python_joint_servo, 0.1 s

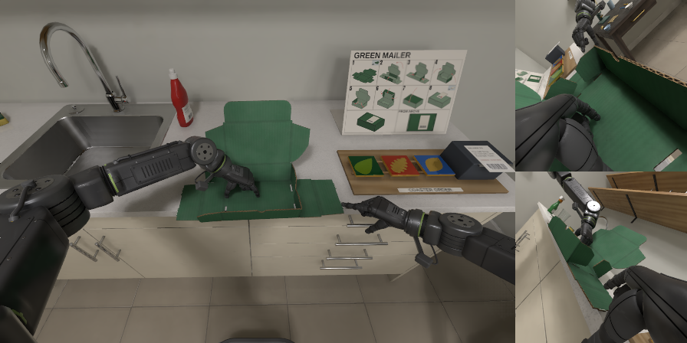R joints -3 79 -30 108 162 -24 -105, 430 -273 929, 32 42 -85, 52 67 52, 61, tips 13 -11 103, 12 90 104, 6 37 62, -9 34 55, -18 33 50. L joints 68 33 -84 85 99 -54 -47, 512 42 922, 1 -2 -100, -2 100 -2, 58, tips 13 10 103, 13 -83 105, 5 -37 62, -9 -33 55, -18 -32 51. Torso joints 780. Base. Head 0 48. Camera 127 -1 1449, 67 0 -74, 0 -100 0
right.servo_j([-0.045, 1.377, -0.516, 1.894, 2.823, -0.420, -1.828])
right.gripper.move(0.061)
right.move_thumb(0.013, -0.011, 0.103)
right.move_index(0.012, 0.090, 0.104)
right.move_middle(0.006, 0.037, 0.062)
right.move_ring(-0.009, 0.034, 0.055)
right.move_little(-0.018, 0.033, 0.050)
left.servo_j([1.187, 0.578, -1.459, 1.488, 1.729, -0.936, -0.824])
left.gripper.move(0.058)
left.move_thumb(0.013, 0.010, 0.103)
left.move_index(0.013, -0.083, 0.105)
left.move_middle(0.005, -0.037, 0.062)
left.move_ring(-0.009, -0.033, 0.055)
left.move_little(-0.018, -0.032, 0.051)
torso.move(0.780)
base.move(0.000, 0.000, 0.000)
head.move(0.000, 0.832)

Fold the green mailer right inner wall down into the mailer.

right.servo_j([-0.395, 1.251, -0.171, 1.875, 2.862, -0.475, -1.959])
right.move_thumb(0.013, -0.010, 0.103)
right.move_ring(-0.008, 0.034, 0.055)
right.move_little(-0.018, 0.033, 0.051)
left.servo_j([1.166, 0.571, -1.469, 1.468, 1.721, -0.921, -0.838])
left.gripper.move(0.043)
left.move_thumb(0.017, 0.006, 0.103)
left.move_index(0.014, -0.076, 0.107)
left.move_ring(-0.009, -0.034, 0.055)
left.move_little(-0.017, -0.032, 0.051)
torso.move(0.779)
